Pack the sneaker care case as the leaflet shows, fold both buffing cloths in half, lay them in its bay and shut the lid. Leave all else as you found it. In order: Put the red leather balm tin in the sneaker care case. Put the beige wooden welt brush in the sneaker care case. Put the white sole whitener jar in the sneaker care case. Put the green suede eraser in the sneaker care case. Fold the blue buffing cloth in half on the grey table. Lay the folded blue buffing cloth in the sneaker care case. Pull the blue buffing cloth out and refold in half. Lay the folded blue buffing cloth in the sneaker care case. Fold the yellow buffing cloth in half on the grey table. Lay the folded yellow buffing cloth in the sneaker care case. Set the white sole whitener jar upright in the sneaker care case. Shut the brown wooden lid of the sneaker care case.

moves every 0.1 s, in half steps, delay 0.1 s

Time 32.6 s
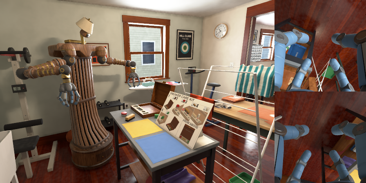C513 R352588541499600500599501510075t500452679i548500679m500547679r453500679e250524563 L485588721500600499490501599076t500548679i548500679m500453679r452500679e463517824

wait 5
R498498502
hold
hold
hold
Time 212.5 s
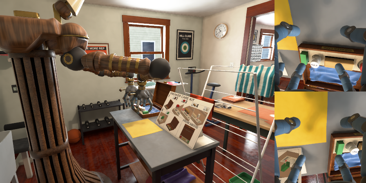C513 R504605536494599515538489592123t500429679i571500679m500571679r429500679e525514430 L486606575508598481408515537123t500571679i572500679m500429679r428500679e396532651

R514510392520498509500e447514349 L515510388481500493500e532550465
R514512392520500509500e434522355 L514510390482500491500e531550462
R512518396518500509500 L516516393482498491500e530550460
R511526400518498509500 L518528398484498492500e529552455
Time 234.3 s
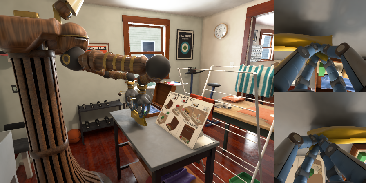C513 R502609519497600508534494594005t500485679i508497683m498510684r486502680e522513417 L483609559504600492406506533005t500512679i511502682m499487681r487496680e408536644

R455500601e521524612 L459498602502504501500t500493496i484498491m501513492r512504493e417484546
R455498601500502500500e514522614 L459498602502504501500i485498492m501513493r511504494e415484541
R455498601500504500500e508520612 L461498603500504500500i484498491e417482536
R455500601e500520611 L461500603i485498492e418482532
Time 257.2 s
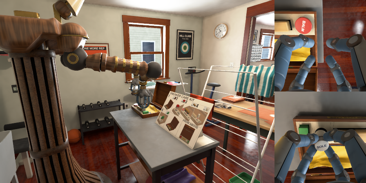C513 R511613578500600505537495593027t500481678i524499679m500527680r477499679e522519473 L495597640500600500408500539045t500533679i532500679m500468679r468500679e392516656

R497500497
R497504497
R496508499
R496508499
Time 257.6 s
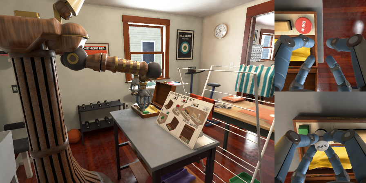C513 R510614578499600505537495593027t500481678i524499679m500527680r477499679e522520473 L495597640500600500408500539045t500533679i532500679m500468679r468500679e392516656

R499508497501500498500
R499510497t499510495m497484493r514500493
R499510497
R499510497
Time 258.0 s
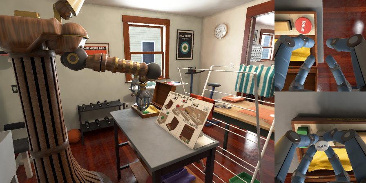C513 R510616578500600505537495593027t500481678i524499679m499527680r477499679e521521473 L495597640500600500408500539045t500533679i532500679m500468679r468500679e392516656

R499510497e498502506
R499510497
R501506498
R499498497
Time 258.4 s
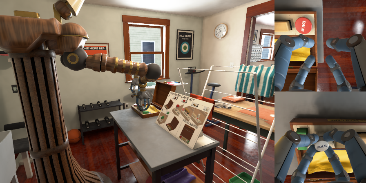C513 R510619578500600505537495593026t500481678i524499678m499527680r477499679e521521474 L495597640500600500408500539045t500533679i532500679m500468679r468500679e392517656

hold
hold
hold
hold
hold
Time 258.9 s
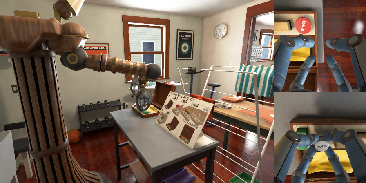C513 R510618578500600506537495593026t500481678i524499678m499527680r477499679e521521474 L495597640500600500408500539045t500533679i532500679m500468679r468500679e392517656

R499498496t499508495i495500498m497486493r512501493
R499496496t500503498i498500499m499494497r505500497
Rt500499500i501500500m500501500r499500500
R499494497t500499500m500501500r499500500
Rt500498500i502500500m500502500r499500500
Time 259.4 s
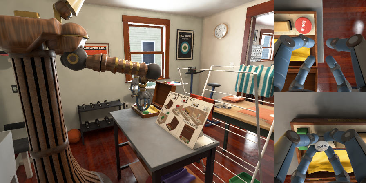C513 R510618578500600505537495593030t500480678i525499679m499529681r476499679e521521473 L495597640500600500408500539045t500533679i532500679m500468679r468500679e392517656

R499494497t500498500i502500500m500502500r498500500
R499492497t500495500i505500500m500504500r496500500
R501488498t500489500i510500500m500507499r490500500
R501482498t500488500
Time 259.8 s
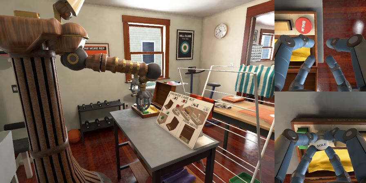C513 R510617578500600505537495593040t500474678i530499679m499533680r471499679e522521473 L495597640500600500408500539045t500533679i532500679m500468679r468500679e392516656

R499474497i505501500m501502499r494501500
R499464497
R498456495
R490454481e507476488
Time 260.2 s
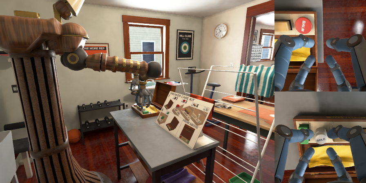C513 R510611578500600506537495593050t500465678i535500679m500535679r466500679e522518473 L495597640500600500408500539045t500533679i532500679m500468679r468500679e392517656

R483456464e510474474
R476456442e512472460
R468462424497500501500
R463474408496500501500
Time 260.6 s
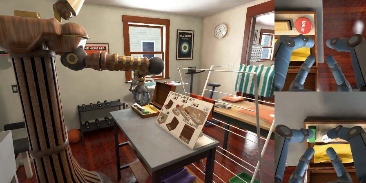C513 R506601569501600506537495593050t500465678i535500679m500535679r466500679e525512466 L495597640500600500408500539045t500533679i532500679m500468679r468500679e392517656

R462486401495502502500
R462494399495502502500e505492427
R465498398495502502500e502488430
R471498398496502501500
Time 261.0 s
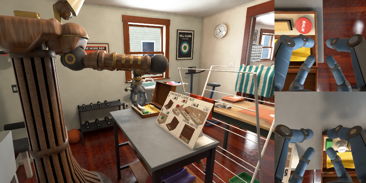C513 R497598545500600503538497592050t500465678i535500679m500535679r466500679e527508445 L495597640500600500408500539045t500533679i532500679m500468679r468500679e392517656

R478500398496500501500
R488502400495500502500
R497504403e488490415
R507506405
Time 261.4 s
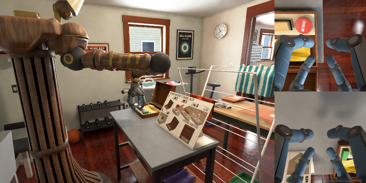C513 R495599524500600501539499592050t500465678i535500679m500535679r466500679e525507426 L495597640500600500408500539045t500533679i532500679m500468679r468500679e392517656

R512506409
R513506411
R513504417e473486422
R509504433
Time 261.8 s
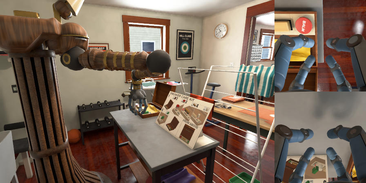C513 R497600506500600501539500592050t500465678i535500679m500535679r466500679e521506410 L495597640500600500408500539045t500533679i532500679m500468679r468500679e392517656

R504502453
R503500475
hold
hold
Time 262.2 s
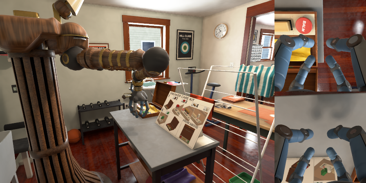C513 R499600498500600501539500592050t500465678i535500679m500535679r466500679e517503398 L495597640500600500408500539045t500533679i532500679m500468679r468500679e392516656

hold
hold
hold
R499498525t500494500i506500500m500506499r494500500 L508502490t500505500i505500500m500494500r494500500
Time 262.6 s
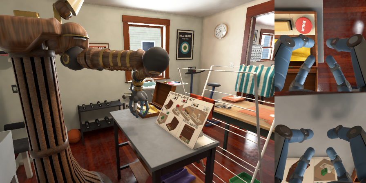C513 R499600498500600500539500592050t500465678i535500679m500535679r466500679e517503399 L495597640500600500408500539045t500533679i532500679m500468679r468500679e392516656

R498498557t500488500i512500500m500511499r488500500 L519506483t500511500i511500500m500489500r489500500
R499498589t500486500i514500500m500514500r486500500e536514600 L528510481t500515500i516500500m500484500r484500500
R500496611e537512620 L530510481t500512500i513500500m500487500
R500496621e532512629 L528508481
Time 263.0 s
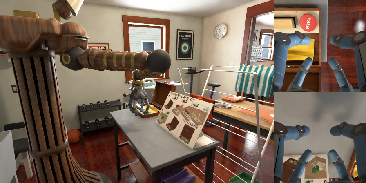C513 R499600516499600500539501592077t500451678i548500679m500548679r453500679e523506418 L501599636500600500408500539074t500547679i546500679m500454679r454500679e398518654

R504496625 L526508480
R511496621 L525508479500500500500
R523498617 L525510479
R538502612e500512604 L526514480499500502500
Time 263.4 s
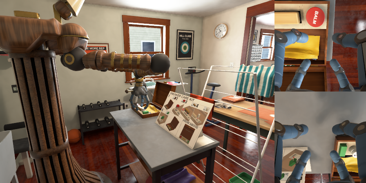C513 R501600540499600499539501592080t500450678i549500679m500550679r451500679e527508438 L507601632499600500408500539080t500550679i549500679m500450679r451500679e403519651

R548504607e496504599 L528516482
R559506600e492506593 L527516484499500502500
R565508596 L524516485499500502500
R568508593 L522516487499500504500
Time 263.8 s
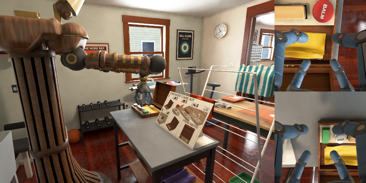C513 R514602567499600499539502592080t500450678i549500679m500550679r451500679e525510465 L513605629497600498408498539080t500550679i550500679m500450679r451500679e412521646

R568512589e479516588 L521516489499500504500
R564520575502500501500e476516583 L521516489499500504500
R560526562499500504500 L521518490499500504500
R553532547498500506500 L521518489499500504500
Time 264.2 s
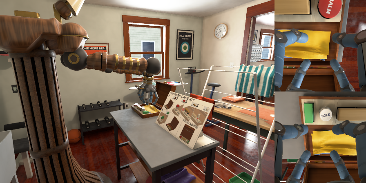C513 R528606585496600498539504592080t500450678i549500679m500550679r451500679e519514484 L518610627493600497408495539080t500550679i550500679m500450679r451500679e420523641

R546536532500500506500 L521518490499500504500
R539534523500500506500 L519514490
R532528516499500504500 L514510490501500503500
R517516506 L506504496
